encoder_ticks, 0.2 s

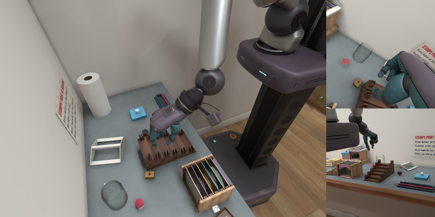R joints -1 49 29 114 48 -41 -41, 543 179 184, 16 1 -99, 99 0 16, 14, tips 15 27 124, 15 67 125, 6 44 74, -10 40 66, -21 39 60. Torso joints 765. Base. Camera 593 496 628, -14 -72 -68, -96 26 -7
2037,2601,2378,3350,2591,1584,1579,14,15,27,124,15,67,125,6,44,74,-10,40,66,-21,39,60,765,0,0,2048

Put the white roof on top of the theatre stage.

2045,2586,2375,3349,2592,1607,1561,14,15,26,124,15,67,125,6,43,74,-10,40,66,-21,39,59,765,0,0,2048
